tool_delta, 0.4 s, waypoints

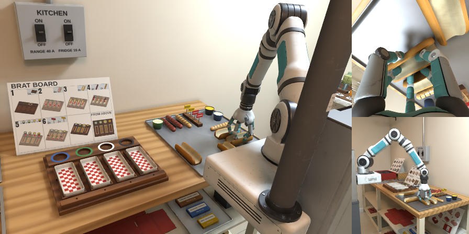R 373 642 1154, 0 100 0, -52 0 85, 52, tips 0 -35 146, 28 -9 145, 20 27 146, -19 27 147, -29 -9 145. Base. Camera 688, 4 44 90, 100 -9 0

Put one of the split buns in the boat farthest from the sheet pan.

R526501439500500489484t500503499i499500500m498497500r502496499l502501500 B500500500
